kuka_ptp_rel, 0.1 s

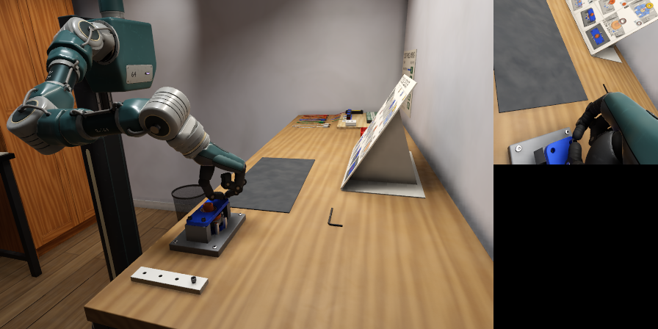R joints 28 50 -17 77 78 -71 -47, 566 -347 54, -1 0 -100, 70 72 0, 0, tips 18 36 105, 19 54 107, 6 45 63, -10 42 56, -22 42 51. Torso joints 713. Base. Camera 832 -896 318, -35 89 -30, 94 35 -6

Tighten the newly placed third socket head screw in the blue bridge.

GRIP(1.0)
SET_thumb({thumb_x -0.9, thumb_y -4.9, thumb_z 1.6})
SET_index({index_x 0.0, index_y 5.0, index_z 1.0})
SET_middle({middle_x 0.0, middle_y 0.0, middle_z 1.0})
SET_ring({ring_x 0.0, ring_y -1.0, ring_z 1.0})
